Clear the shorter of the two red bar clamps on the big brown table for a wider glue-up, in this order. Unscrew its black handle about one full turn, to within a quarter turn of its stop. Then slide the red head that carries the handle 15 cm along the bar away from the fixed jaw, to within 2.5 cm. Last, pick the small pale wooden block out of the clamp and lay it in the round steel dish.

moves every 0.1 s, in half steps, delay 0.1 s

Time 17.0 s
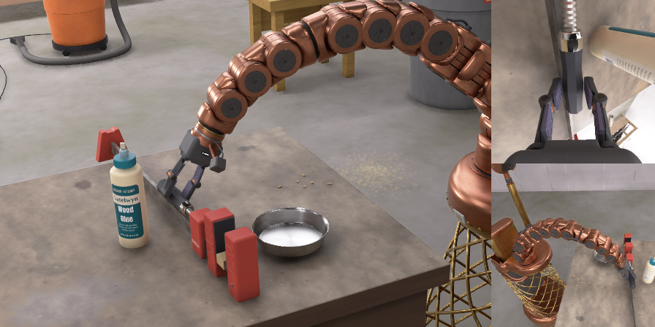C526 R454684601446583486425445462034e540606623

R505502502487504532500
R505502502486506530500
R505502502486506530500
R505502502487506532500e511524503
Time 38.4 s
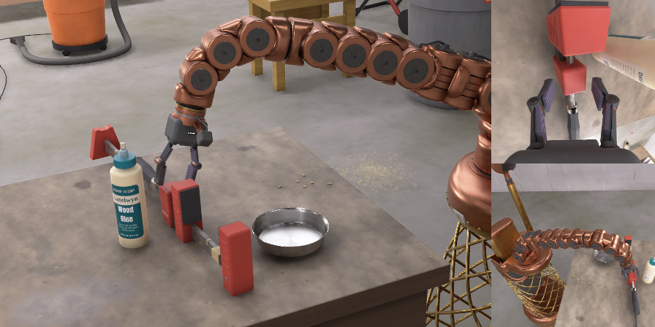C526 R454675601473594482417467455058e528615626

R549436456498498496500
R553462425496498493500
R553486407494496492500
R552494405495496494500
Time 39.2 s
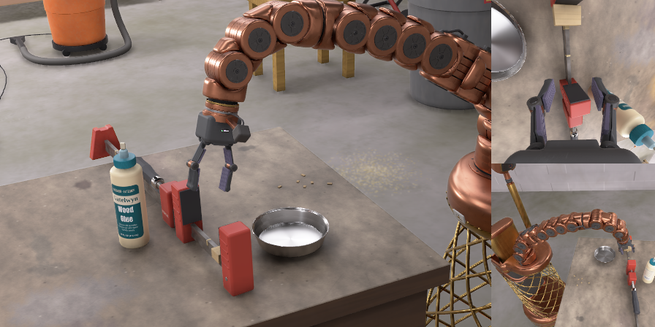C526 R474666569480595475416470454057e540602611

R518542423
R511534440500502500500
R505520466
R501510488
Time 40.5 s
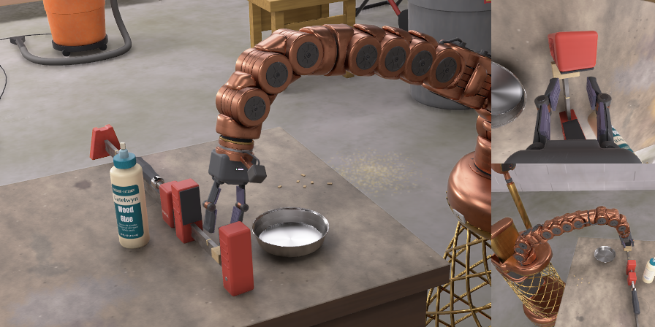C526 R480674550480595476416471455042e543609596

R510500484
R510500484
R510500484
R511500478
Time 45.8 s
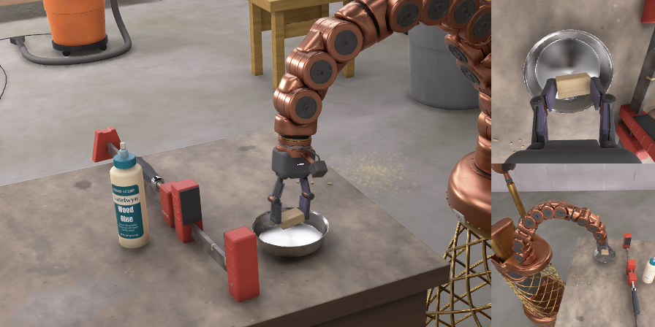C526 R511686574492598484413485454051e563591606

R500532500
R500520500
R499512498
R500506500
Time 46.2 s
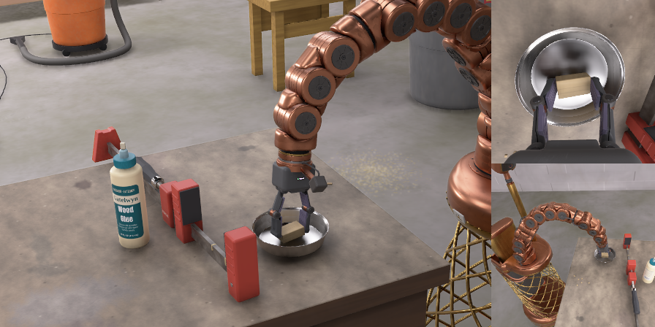C526 R511693574492598484413485454051e561595605

R500502500
hold
hold
R500500500499500498510
hold
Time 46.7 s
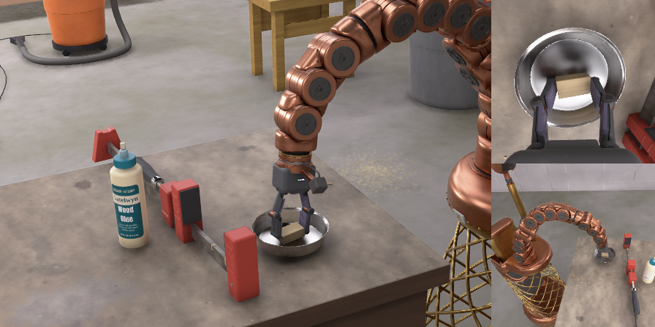C526 R511693574491598484413485454051e561595605

R500500500500500500500
hold
R501488502
R502456508
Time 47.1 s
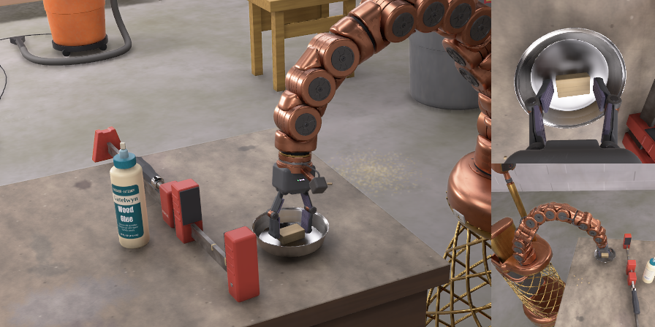C526 R511693574492598484413485454061e561596605

R505426513
R508404516
R508402516
R507416517
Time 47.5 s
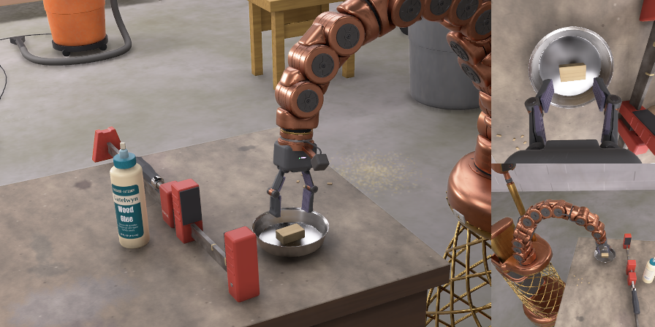C526 R512679576491598483413484454061e565587608

R505440513
R504468507
hold
hold
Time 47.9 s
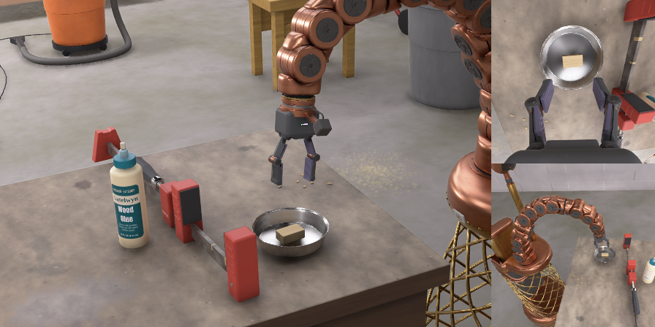C526 R514666579492598483413485454061e569581611

hold
hold
hold
hold
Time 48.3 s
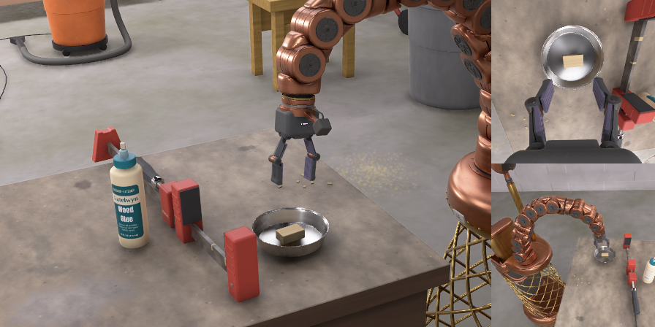C526 R514666579492598484413485454061e569581611

hold
hold
hold
hold
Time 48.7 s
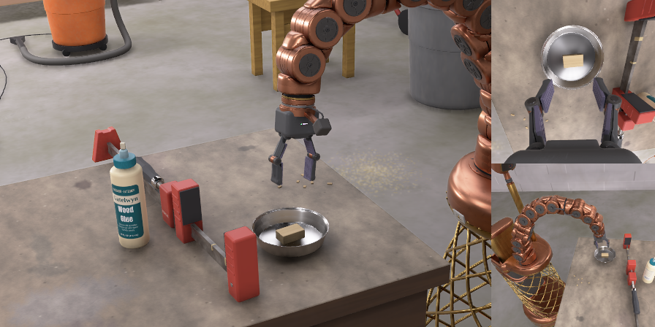C526 R513666579492598484413485454061e569581611

done
